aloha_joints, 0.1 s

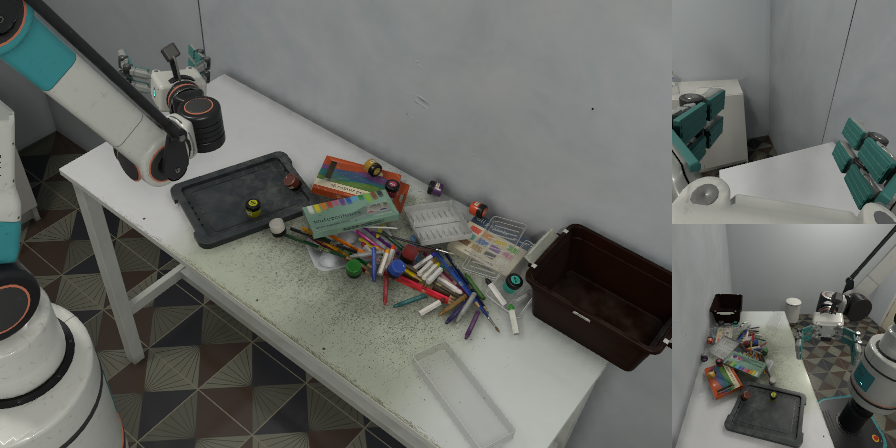R joints 3 18 151 86 71 101, 543 212 389, 38 92 -7, 91 -39 -17, 120. Torso joints 118. Camera -167 -819 1166, 54 45 -71, 65 -76 2
[0.050, 0.307, 2.627, 1.498, 1.231, 1.761, 1.00, 0.118]

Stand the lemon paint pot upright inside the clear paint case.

[0.051, 0.293, 2.610, 1.496, 1.232, 1.762, 1.00, 0.093]
